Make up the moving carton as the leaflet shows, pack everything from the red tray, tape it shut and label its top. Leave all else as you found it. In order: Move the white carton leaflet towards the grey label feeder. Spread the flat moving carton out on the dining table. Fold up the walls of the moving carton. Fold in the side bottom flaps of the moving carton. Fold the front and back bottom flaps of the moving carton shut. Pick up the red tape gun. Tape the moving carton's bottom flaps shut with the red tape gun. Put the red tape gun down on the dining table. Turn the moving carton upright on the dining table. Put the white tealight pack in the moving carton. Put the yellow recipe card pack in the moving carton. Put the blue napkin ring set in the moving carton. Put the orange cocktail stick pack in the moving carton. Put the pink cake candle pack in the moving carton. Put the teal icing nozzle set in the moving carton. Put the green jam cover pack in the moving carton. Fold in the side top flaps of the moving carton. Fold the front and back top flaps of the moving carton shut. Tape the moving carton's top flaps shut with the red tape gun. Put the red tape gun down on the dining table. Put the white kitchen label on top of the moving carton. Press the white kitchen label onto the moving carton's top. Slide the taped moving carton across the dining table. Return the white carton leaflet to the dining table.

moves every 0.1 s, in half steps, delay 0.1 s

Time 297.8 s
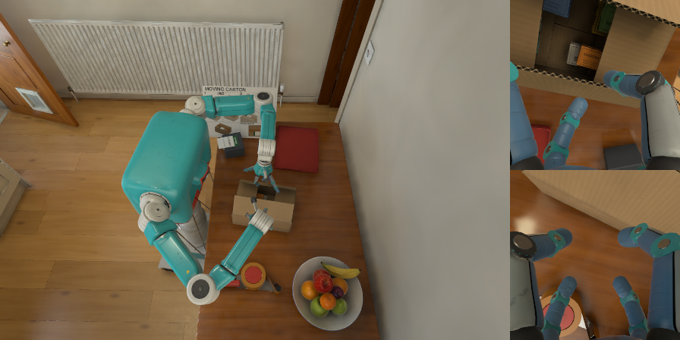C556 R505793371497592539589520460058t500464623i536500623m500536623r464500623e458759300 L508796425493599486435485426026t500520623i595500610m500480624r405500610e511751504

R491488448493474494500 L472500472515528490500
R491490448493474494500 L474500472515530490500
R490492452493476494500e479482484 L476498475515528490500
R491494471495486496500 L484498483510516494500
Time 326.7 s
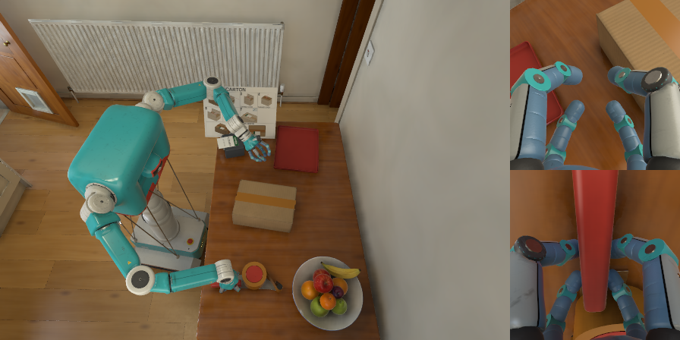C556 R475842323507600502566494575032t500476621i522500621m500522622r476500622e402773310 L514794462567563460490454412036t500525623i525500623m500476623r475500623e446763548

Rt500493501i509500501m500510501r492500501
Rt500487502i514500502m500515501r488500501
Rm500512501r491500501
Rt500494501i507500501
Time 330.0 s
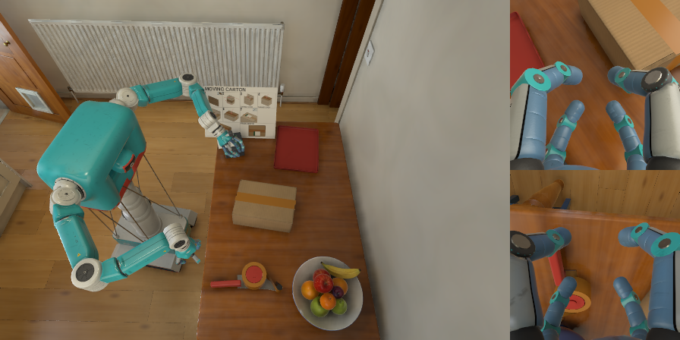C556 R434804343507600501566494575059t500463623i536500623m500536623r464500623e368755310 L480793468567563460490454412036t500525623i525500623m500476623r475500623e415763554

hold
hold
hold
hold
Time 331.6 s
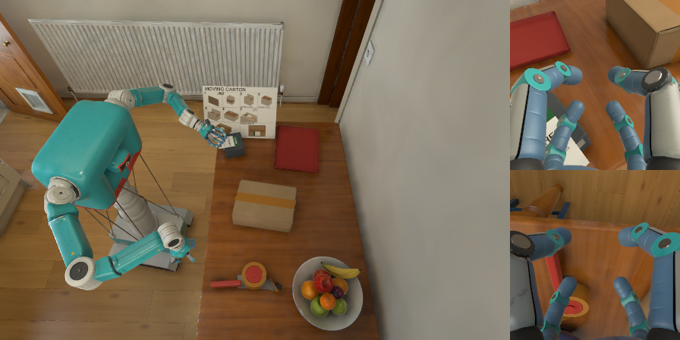C556 R430804344507600502566494575059t500463623i536500623m500536623r464500623e362755312 L459803494584537460488441420036t500525623i525500623m500476623r475500623e375795573

L467520553487488480500e361624425
L457526567484486475500e346596427
L451540572481484472500e346562435
L452554570479482469500e357536438
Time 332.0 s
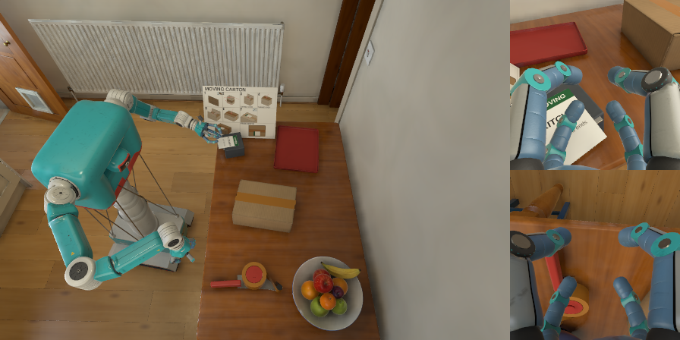C556 R430804344507600501566494575059t500463623i536500623m500536623r464500623e362755312 L451808506591519464485435426036t500525623i525500623m500476623r475500623e347820559

L457572559484484475500e388518449
L467584545488490482500e427504470
L482560526492494490500
L493522511
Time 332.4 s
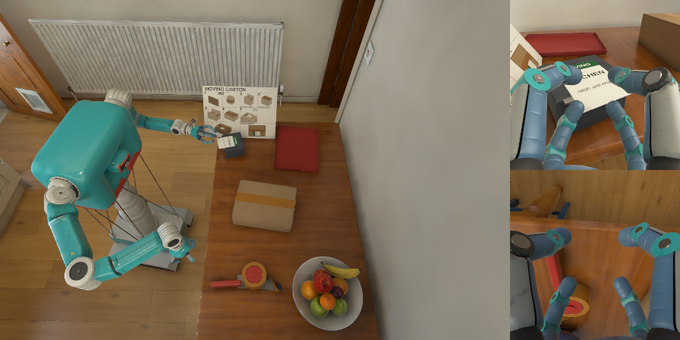C556 R430804344507600501566494575059t500463623i536500623m500536623r464500623e362755312 L443825518596500472481429432036t500525623i525500623m500476623r475500623e321824549

hold
hold
L500498500
hold
L503504497
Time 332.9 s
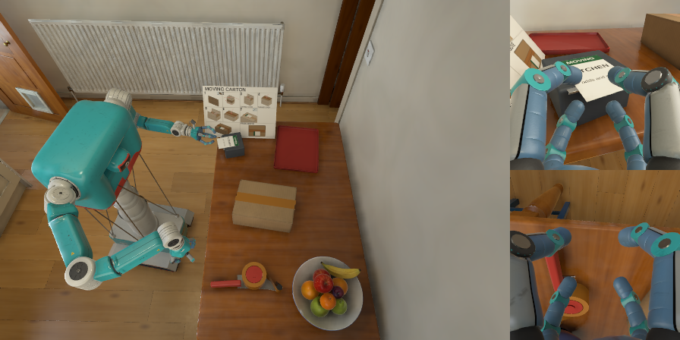C556 R430804344507600501566494575059t500463623i536500623m500536623r464500623e362755312 L443825518596500473481429432036t500525623i525500623m500476623r475500623e321824549

L512518487500498500500
L520526479
L526522480500498500500
L529514485t500494500i495500500m500505500r504500501
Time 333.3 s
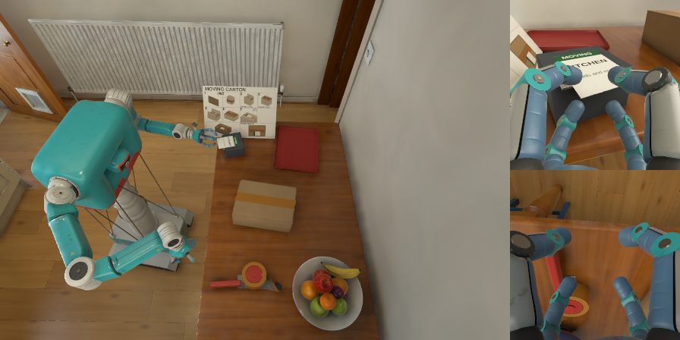C556 R430804344507600501566494575059t500463623i536500623m500536623r464500623e362755312 L446830515596500474481429432036t500525623i525500623m500476623r475500623e325827544

L528506489
L521500493t500494500i495500500m500505500r505500500
L509498496t500498499i498500499m500503499r503500499
Lt500491496i488500495m500512495r513500495
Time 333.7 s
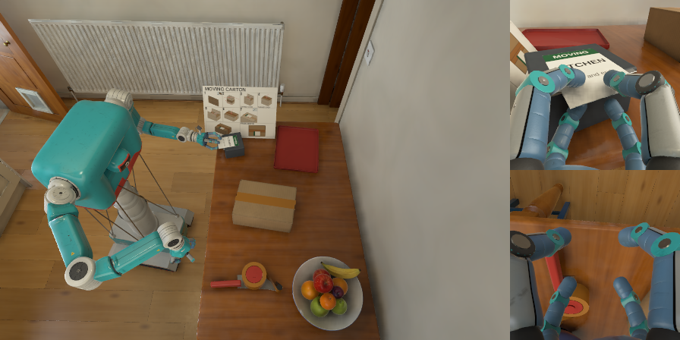C556 R430804344507600501566494575059t500463623i536500623m500536623r464500623e362755312 L451831513597500474482429432026t500519623i520500623m500480623r479500624e329828543

Lt500498499i498500499m500502499r503500499
Lt500492497i489500495m500511495r511500495
Lt500484491i477500486m500522486r522500486
Lt500481488i474500482m500526482r526500482
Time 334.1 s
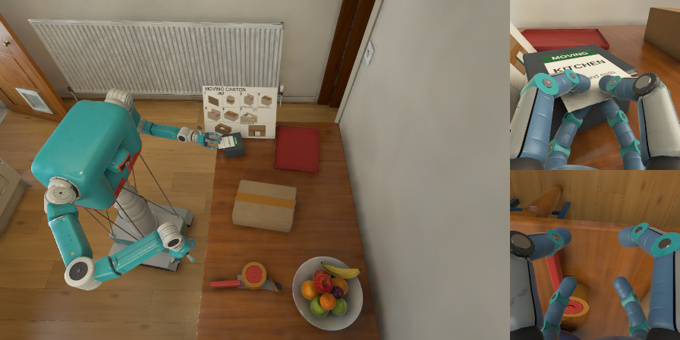C556 R430804344507600501566494575059t500463623i536500623m500536623r464500623e362755312 L452831513597500474482429432014t500514621i514500621m500487620r486500621e329829542

Lt500487491i480500487m500517488r517500488
L498502501t500486490i478500483m500520485r520500485
Lt500484488i474500479m500523481r523500481
Lt500481485i471500474m500526476r526500476
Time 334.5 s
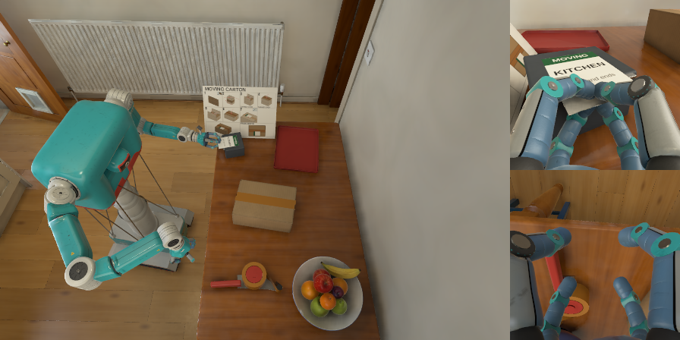C556 R430804344507600501566494575059t500463623i536500623m500536623r464500623e362755312 L452831513597499474481429432000t500507618i509500618m500494617r494500617e330829542

Lt500480483i470500472m500527475r527500474
Li470500471m500527474
hold
hold
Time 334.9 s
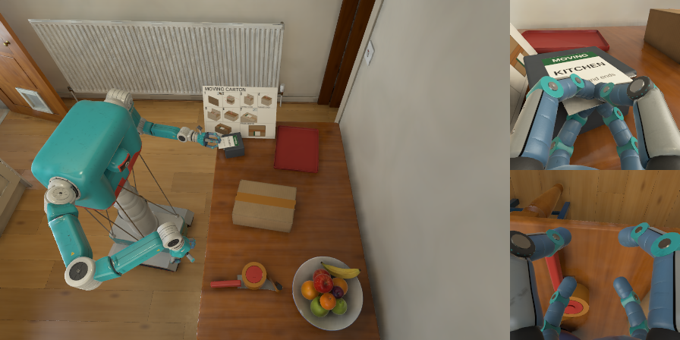C556 R430804344507600501566494575059t500463623i536500623m500536623r464500623e362755312 L452831513597500474481429432000t500506618i508500618m500494617r494500617e330829542

hold
hold
L484492498
L472484497
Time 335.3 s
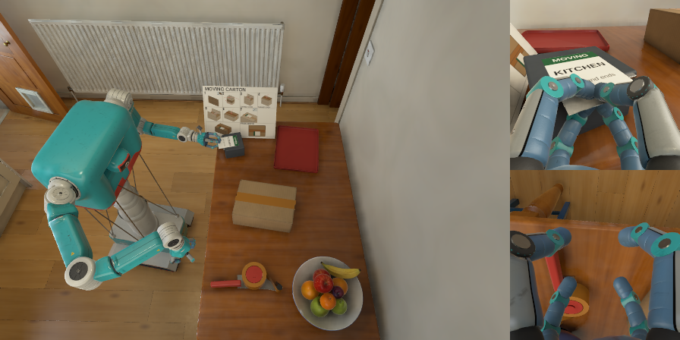C556 R430804344507600501566494575059t500463623i536500623m500536623r464500623e362755312 L452831513597500474482429432000t500506618i508500618m500494617r494500617e329829542

L460474493
L467466493t500485488i475500479m500523481r522500481e466502474
L484440491499502502500t500489491i479500484m500518486r518500486e483508462
L498414485500508506500e511512466
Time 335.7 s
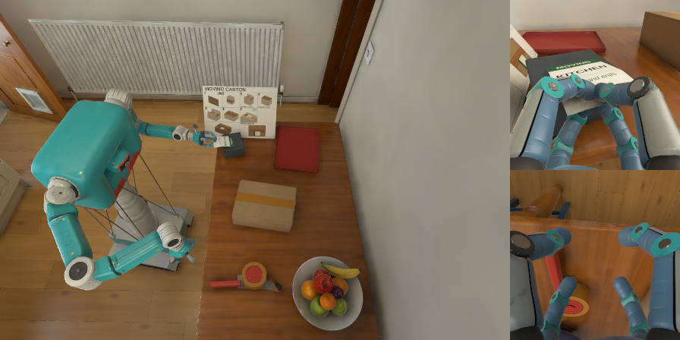C556 R430804344507600501566494575059t500463623i536500623m500536623r464500623e362755312 L445825511597501474482429432000t500506618i508500618m500494617r494500617e322829537

L510414463501516513500e545514479
L520432441499524520500
L526446428498528524500
L527456422499528525500
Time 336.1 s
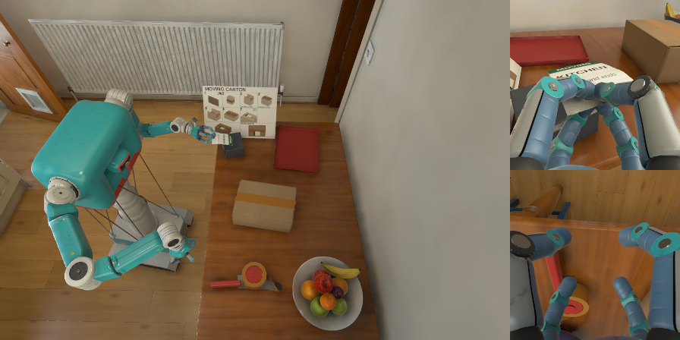C556 R430804344507600501566494575059t500463623i536500623m500536623r464500623e362755312 L448809502592511461481427435000t500507618i508500618m500494617r494500617e337832534

L526460418499528525500
L527462416499528525500
L528466412499522520500e605480487
L529472408501514513500
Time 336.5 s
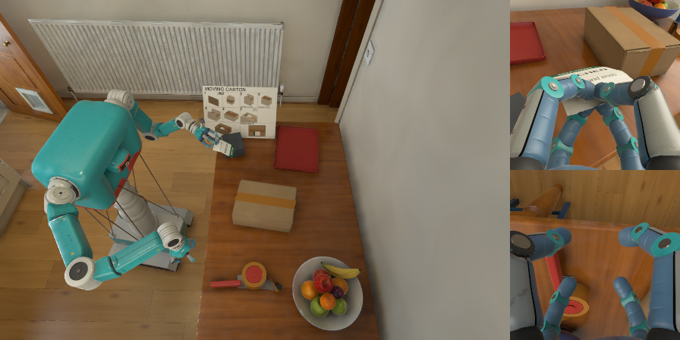C556 R430804344507600501566494575059t500463623i536500623m500536623r464500623e362755312 L454801483578527444483423439000t500507618i508500618m500494617r494500617e360829532

L530480405500508506500
L531488401
L533496401
L531500403
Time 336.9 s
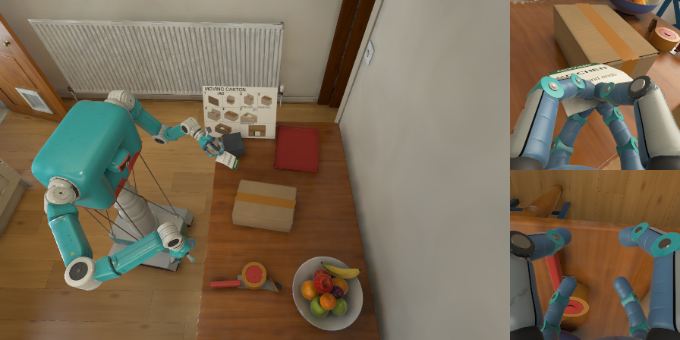C556 R430804344507600501566494575059t500463623i536500623m500536623r464500623e362755312 L461798462574530440483422440000t500507618i508500618m500494617r494500617e373826518

L526502412
L522502427t500487490i478500482m500520484r520500484
L512500458t500487491i479500483m500519485r519500485
Lt500488492i480500484m500518486r518500486
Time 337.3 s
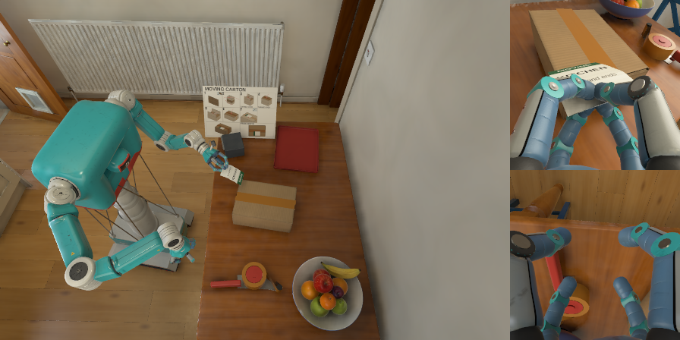C556 R430804344507600501566494575059t500463623i536500623m500536623r464500623e362755312 L467799444574530440483422440000t500507618i508500618m500494617r494500617e377824507

hold
L498496501
B501500500
B508500500
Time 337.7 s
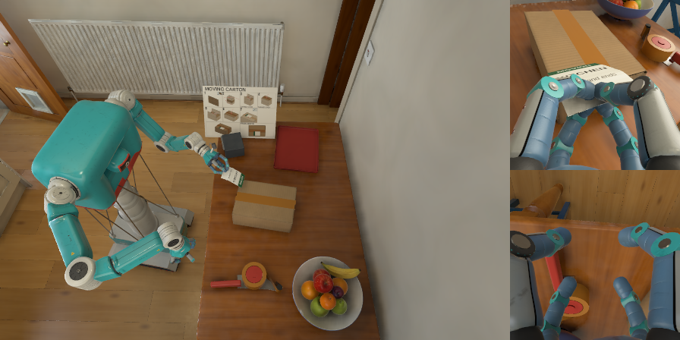C556 R430804344507600501566494575059t500463623i536500623m500536623r464500623e362755312 L467799443574530440483422440000t500507618i508500618m500494617r494500617e378824507

B521500500
B534500500
B545500500
B553500500
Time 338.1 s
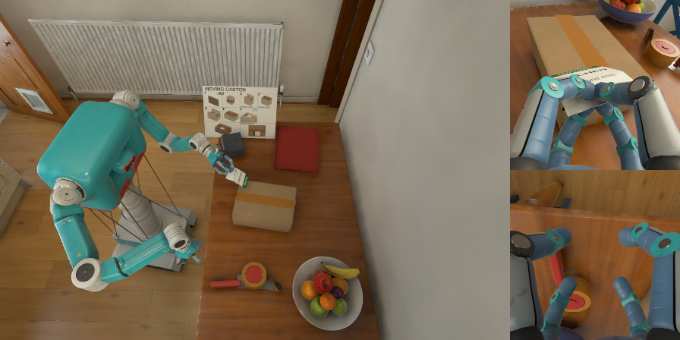C556 R441804342507600501566494575059t500463623i536500623m500536623r464500623e376755309 L478799441574530440483422440000t500507618i508500618m500494617r494500617e391824505

B557500500
B556500500
B549500500
B540500500
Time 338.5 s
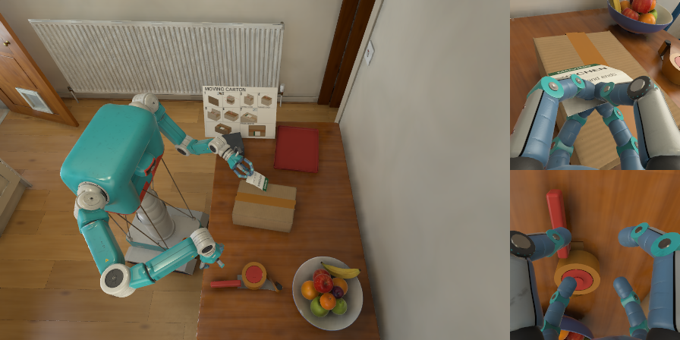C556 R463804338507600502566494575059t500463623i536500623m500536623r464500623e394755306 L500799438574530440483422440000t500507618i508500618m500494617r494500617e409824501

B527500500
B512500500
hold
hold
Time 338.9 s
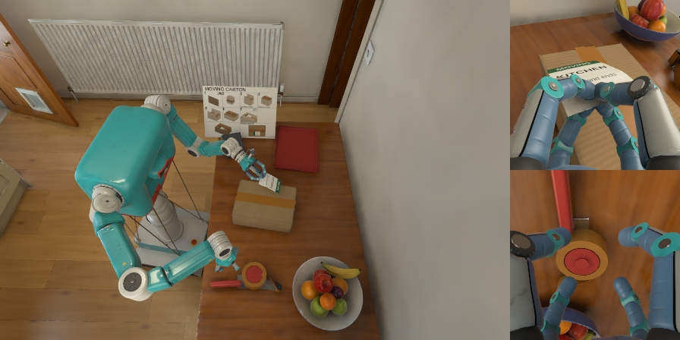C556 R474804336507600502566494575059t500463623i536500623m500536623r464500623e405755304 L511799435574530440483422440000t500507618i508500618m500494617r494500617e421824499

hold
hold
hold
hold
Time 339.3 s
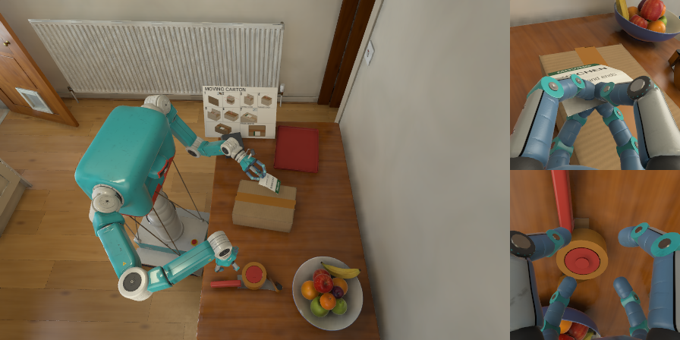C556 R474804336507600501566494575059t500463623i536500623m500536623r464500623e405755304 L511799435574530440483422440000t500507618i508500618m500494617r494500617e421824499

hold
hold
R519486536t500507500i492500500m500492500r508500500 L499496498501500504500e523490531
R540478573t500511500i489500500m500489500r511500500 L497498495502498509500e541480555
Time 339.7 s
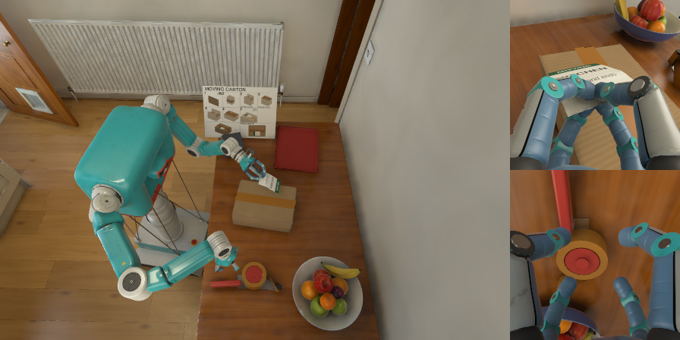C556 R474804336507600501566494575059t500463623i536500623m500536623r464500623e405755304 L511799435574530440483422440000t500507618i508500618m500494617r494500617e421824499

R551482588498498499500t500511500i488500500m500489500r511500500 L501502498501498511500e535480541
R546492583497494497500t500511500i489500500m500489500r511500500 L499500496502498509500
R533496563496484491500t500507498i488500496m500488496r512500496 L498496493502498509500
R523496546494472484500t500501500i498500500m500498500r502500500 L497496495502498509500
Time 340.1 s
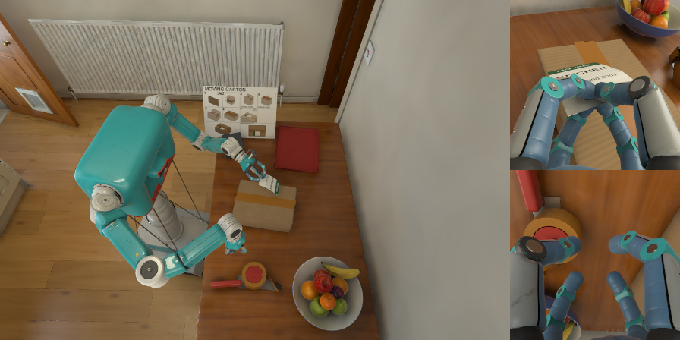C556 R484801353508600501564495576035t500476623i524500623m500525623r476500623e419755315 L511799435573536442489422438000t500507618i508500618m500494617r494500617e428820506

R517496536491468481500t500505498i492500497m500493497r507500497 L499498496501500511500
R516496533491468481500t500516493i479500489m500479489r521500489 L499498496501500511500
R517496536491466481500t500499500i500500501m500500501r500500501 L499498496500498508500
R517496536491468481500t500506497i490500495m500489495r511500495 L497502495500498506500
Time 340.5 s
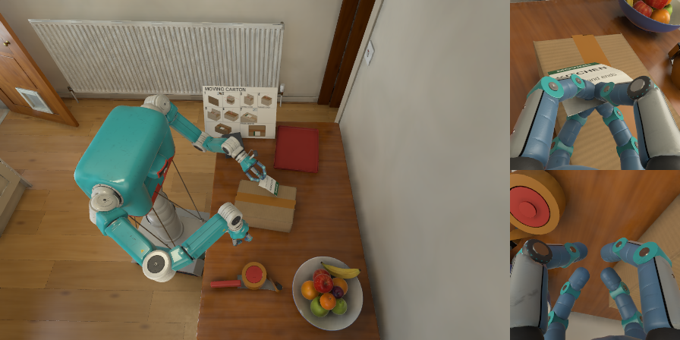C556 R490801362522598498542493590007t500488618i508500617m500509617r492500617e422756319 L511800433571542443496422438000t500507618i508500618m500494617r494500617e430819504

R516496533491468481500t500492505i512500506m500511506r489500506 L497506497
R516496533491468481500 L496508501
R518498534490468483500 L496510501
R517498536490466483500r495500502 L496510501e497502510
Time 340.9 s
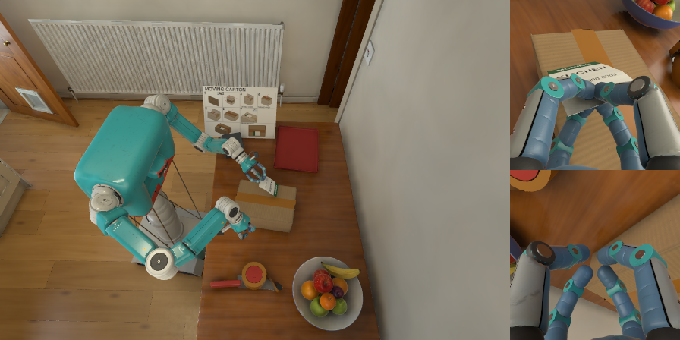C556 R493801369534594498521495598019t500482622i515500621m500515621r485500621e423756320 L511801433570544444498422437000t500507618i508500618m500494617r494500617e430819503

R518496534491466481500 L496510501e500500515
R516496533491468481500 L496510501e500500515
R516498533493468481500 L494510500e499502512
R518498534493468481500 L496510501e501500513
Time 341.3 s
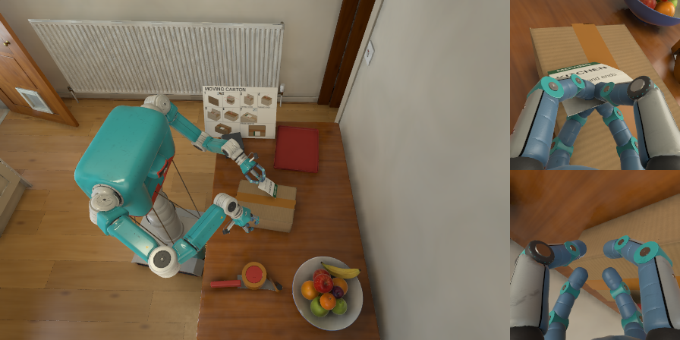C556 R499801377548587502492502600026t500480623i520500623m500519623r481500623e425758323 L510805433570544444498422437000t500507618i508500618m500494617r494500617e429819507

R516500531490468483500 L496508501500500500500e502498515
R516500533490468483500 L496510501e502498515
R518500534491468481500 L495510503e502498517
R518500534491468481500 L494508500e503496519
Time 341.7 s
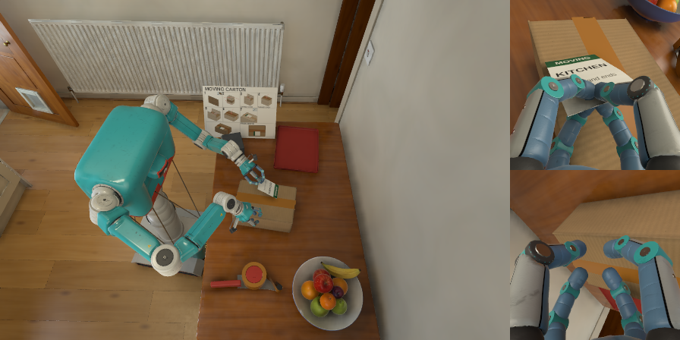C556 R503801385558581510468511594026t500480623i520500623m500519623r481500623e426759325 L510807433570544444498422437000t500507618i508500618m500494617r494500617e430819510

R518500532491468481500 L494506500e508492523
R518502532491468481500 L496506501e514488526
R518502534490468483500 L496506501e518482534
R518502534490468483500 L494508500e523478537
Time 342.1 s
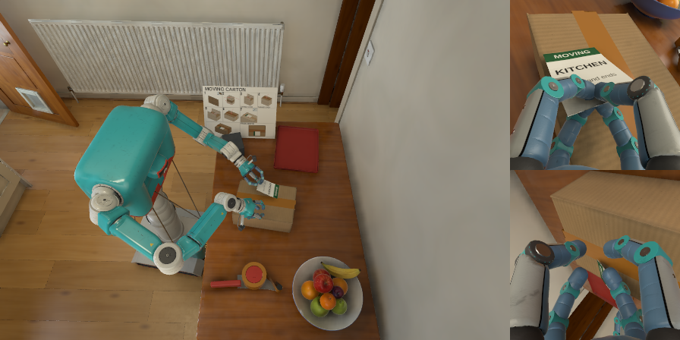C556 R508802392565573519449524583026t500480623i520500623m500519623r481500623e428761327 L509810433570544444498422437000t500507618i508500618m500494617r494500617e432816516

R518502532493468481500 L494508500e520478532
R518504532493466481500 L496506501499500502500t500487490i480500485e514482525
R519504530491468481500 L496502501e509488513
R518504532490468483500 L496506501501500502500e501498504
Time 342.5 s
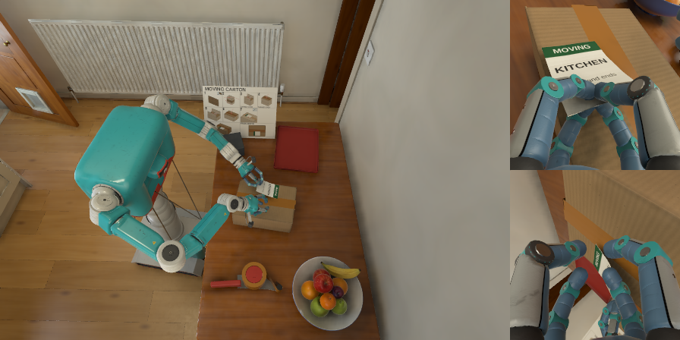C556 R512803399568567530436535568026t500480623i520500623m500519623r481500623e428762329 L508811433570544444499422437000t500507618i508500618m500494617r494500617e435813521

R518502534490468483500 L498504501501500504500
R518502532491468481500 L496502501500500506500
R518504532491468481500 L496500501501500504500
R519504536492468483500 L498498501501500504500
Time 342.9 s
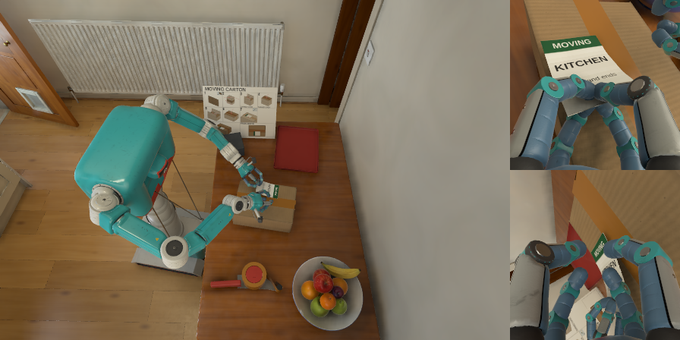C556 R517805407568559543426550545026t500480623i520500623m500519623r481500623e431762334 L507813434568547444502422437000t500507618i508500618m500494617r494500617e436813521

R528506549493476488500 L498498501
R535512561496484491500 Lt500490493i485500489m499514490r514500490
R536518566497492495500 Lt500497498i494500497m500505497r505500497
R530524558 Lt500499500i499500500m500501500r501500500
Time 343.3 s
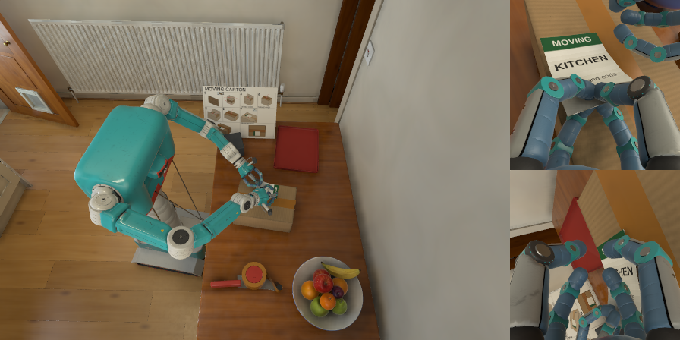C556 R524807418565556552425558531026t500480623i520500623m500519623r481500623e437762347 L507813434568548444503423437000t500507618i508500618m500494617r494500617e436812521

R518526540 Lt500499500r501500500
R509526521
R502524509 Li499500499
R500522506
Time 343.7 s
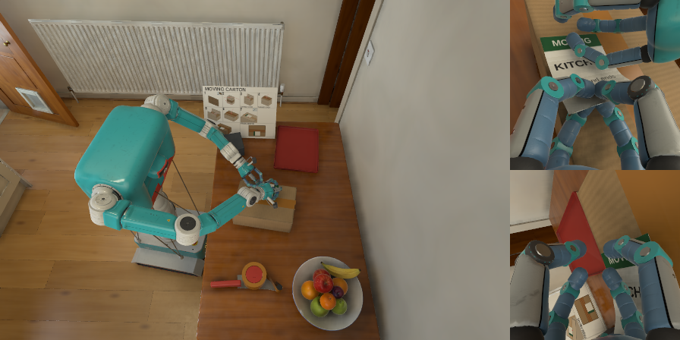C556 R528813426565556552425559530026t500480623i520500623m500519623r481500623e438765355 L507813434568548444503423437002t500508619i509500619m500493618r493500618e436812521

R499514504 Lt500498498i498500499
L498496499t500497498
Rm500504501
Lt500496498
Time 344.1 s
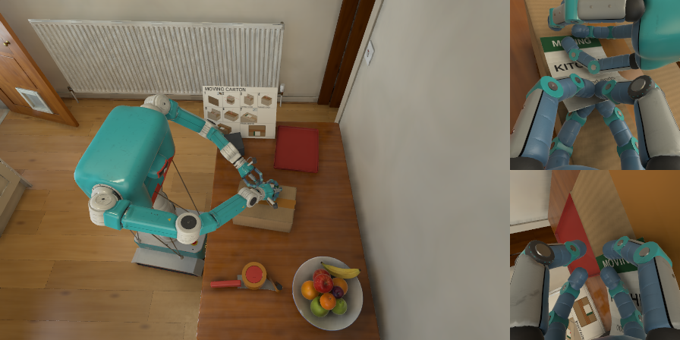C556 R528815426565556552425559530023t500480623i519500623m500517622r481500623e438767357 L507813434568548444503423437002t500508619i509500619m500493618r493500619e436812521

Rm500505502 Lt500500498i501500499m500498499r498500499
Ri502500501m500506502 Lt500503498i504500499m500496500r496500500
Lt500504498i505500499m500497500
Rm500507502 Lm500498500r496500500
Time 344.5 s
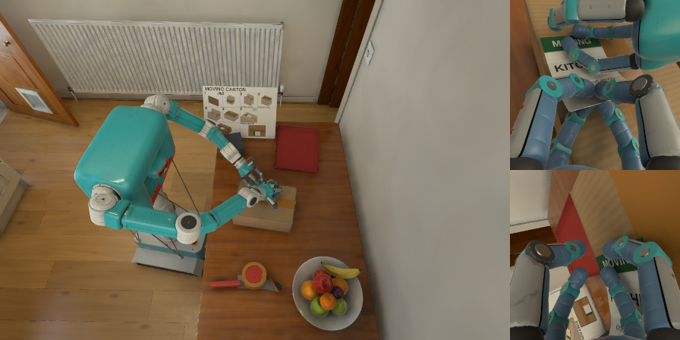C556 R528815426565556552425559530023t500480623i519500623m500517622r481500623e438767357 L507813434568548444503423437006t500510618i511500618m500490618r491500618e436812521

Lt500502501i502500501
Ri502500501m500508502
Ri503500501 Lr497500501
Rm500509502
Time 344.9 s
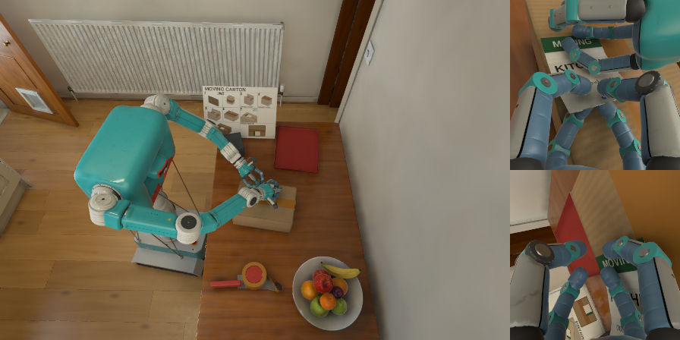C556 R528815426565556552425559530024t500480623i519500623m500517623r481500623e438767357 L507813434568548444503423437010t500513618i514500619m500489618r490500617e436812521

Lr497500501
Rm500510502
Lr497500501
Rm500511503 L496496501r497500501
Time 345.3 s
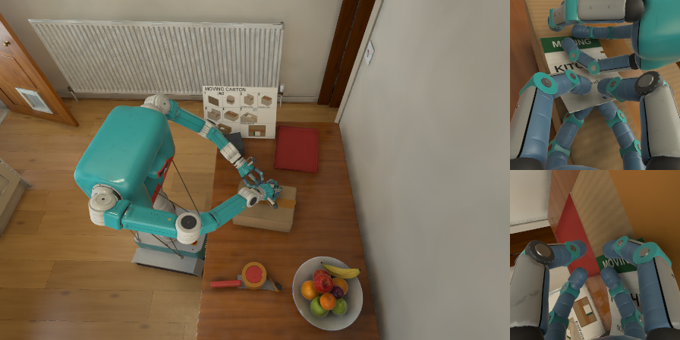C556 R528815426565556552425559530024t500480623i519500623m500517622r481500623e438767357 L507813434568548444503423437010t500513618i514500619m500489618r489500618e436812521

R496510501 L485496502501500502500
Ri504500501m500511503 L472494503500500506500
Rm500511503 L464492503500502506500
R498510499 L469496508500500506500t500504503i503500502m500495503r496500502
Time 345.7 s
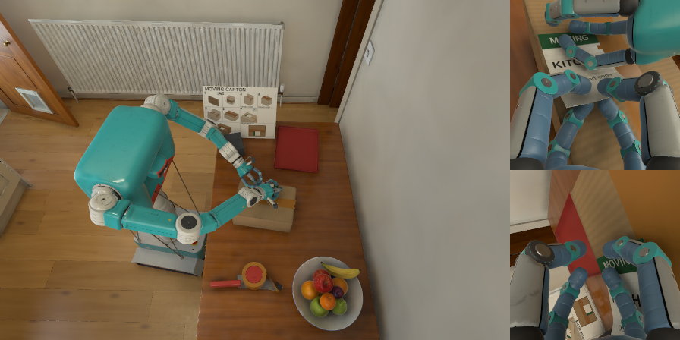C556 R528815427565556552425559530025t500480623i519500623m500519623r481500623e438767357 L503813434566550444505423437010t500513618i514500619m500489618r487500619e435813522

L469498506500500506500t500507504i506500503m500492504r495500503
L471492507502500507500t500511503i510500503m500488504r490500503
L482468505503500511500t500515502i515500502m500484503r485500503
Rm500511502 L495444509504500518500
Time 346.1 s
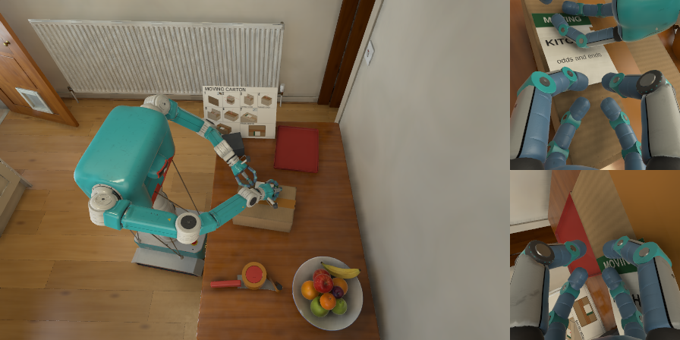C556 R528815427565556552425559531026t500480623i519500623m500519623r481500623e438767357 L497812435564553445508424436024t500519622i519500622m500482621r481500621e434814523

L511440522502502521500i508500501m500491501
L524448535502502521500
Ri504500500 L532456544503500519500t500501500r498500500
Ri505500500 L533460546505500520500i501500500
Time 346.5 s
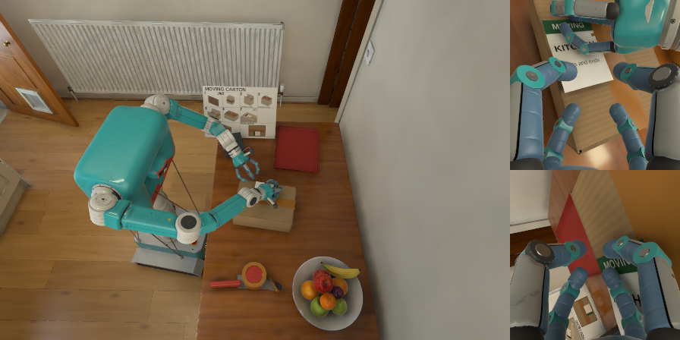C556 R528815427565556552425559531026t500480623i519500623m500519623r481500623e438767357 L499801440555563445519427435048t500531623i531500623m500469623r470500623e442806524

Ri505500501 L534462549505500520500
L533464546503500519500
L519476528
L506490510
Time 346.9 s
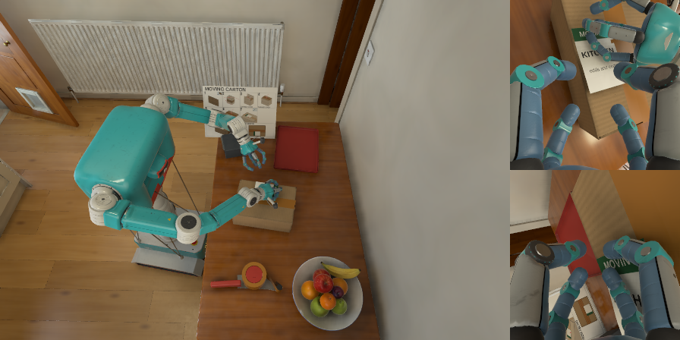C556 R528815427565556552425559531026t500480623i519500623m500519623r481500623e438767357 L507793451545572447530433433049t500531623i531500623m500469623r469500623e449795527

hold
Ri505500502 L500500500500500500500
R494512500
R479510502m500511503
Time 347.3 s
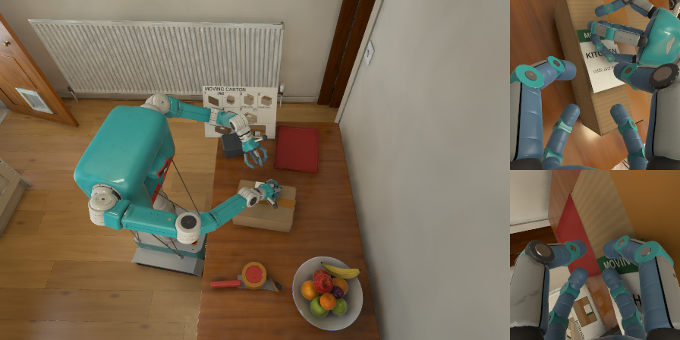C556 R528815427565556552425559531026t500480623i520500623m500519623r481500623e438767357 L507792451544573448530433433049t500531623i531500623m500469623r469500623e449795528

R462512504
R453512506 L498496499
R450512507i503500501
R450512507m500513503
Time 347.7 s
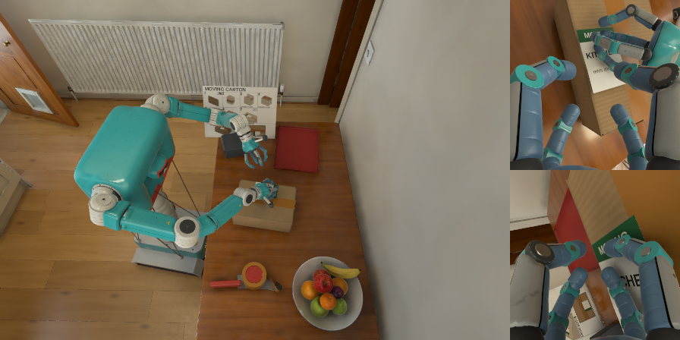C556 R521815428565555552425559530025t500480623i521500624m500519623r481500623e436768350 L507793451544573447530433433049t500531623i531500623m500469623r469500623e449795527

R453510506i503500501
R451510505
R453504504
R463476498m500511502
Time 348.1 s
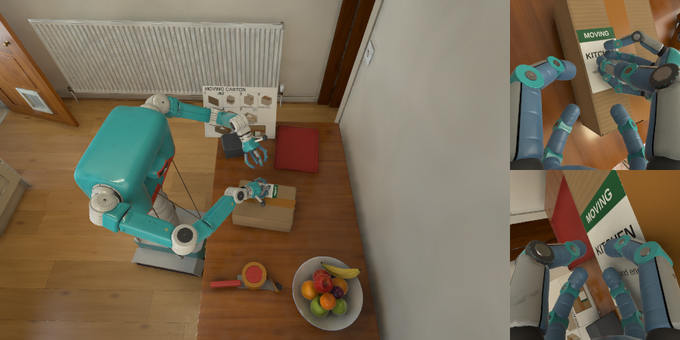C556 R512815429565556552425559530027t500480623i521500624m500520624r481500623e434772345 L507793451544573447530433433049t500531623i531500623m500469623r469500623e449795527

R475446487i502500500
R483430471i498500499m500501500
R484436452i497500499m500493498
R484450438m500491498
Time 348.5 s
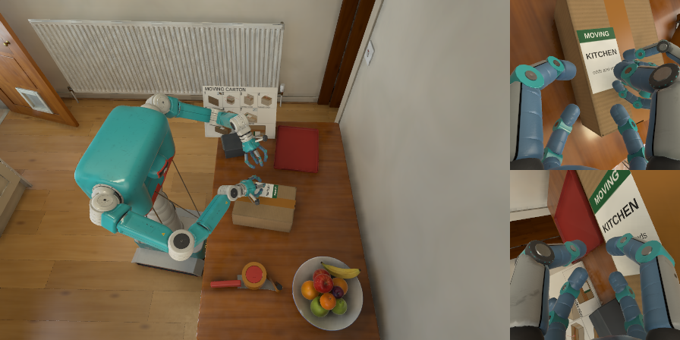C556 R507806426565556552425559530036t500480623i522500624m500529626r481500623e433767339 L507793451544573447530433433049t500531623i531500623m500469623r469500623e449795527

R484460429m500493498
R485466427
R486466428
R486466428
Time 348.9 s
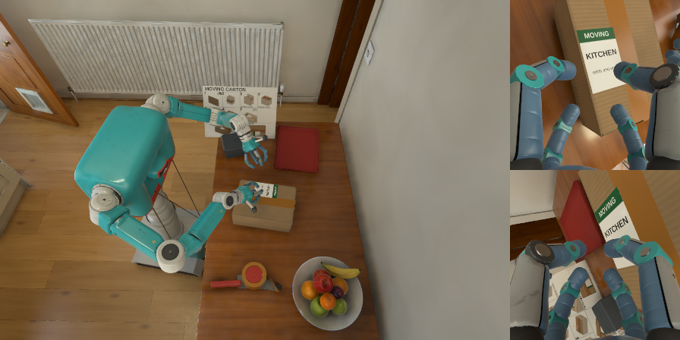C556 R503796409565556552425559530027t500480623i520500623m500521623r481500623e425757323 L507793451544573447530433433049t500531623i531500623m500469623r469500623e449795527

R485468432
R491480458
R497492487
R500498500
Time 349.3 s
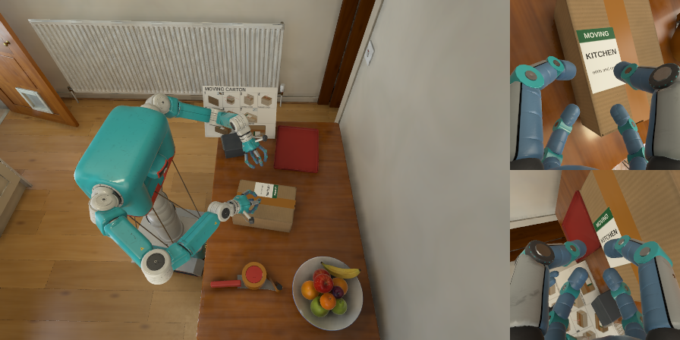C556 R501791398565556552425558531027t500480623i520500623m500520623r481500623e420752316 L507792451544573447530433433049t500531623i531500623m500469623r469500623e449795527

hold
hold
hold
R498492501 L498492501e503490505
